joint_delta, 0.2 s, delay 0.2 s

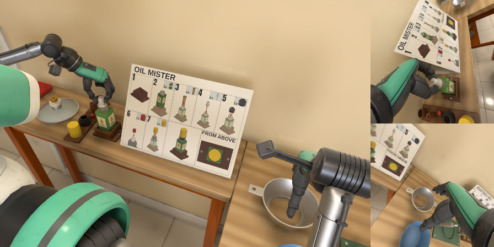R joints -23 68 75 113 84 -98 1, 352 -510 246, 0 0 -100, 100 0 0, 96, tips 15 -12 123, 21 106 124, 4 106 125, -13 107 122, -28 104 102. L joints 94 60 -73 111 95 -66 -3, 492 137 168, 0 0 -100, -58 81 0, 19, tips 15 -27 124, 23 -61 126, 6 -61 125, -10 -43 56, -22 -41 51. Torso joints 231. Base. Camera -27 -414 705, 67 30 -68, 43 -90 3

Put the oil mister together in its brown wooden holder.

L500500500500500500500536t500518500i500478500m500478500r500502506l500502505 B500500500
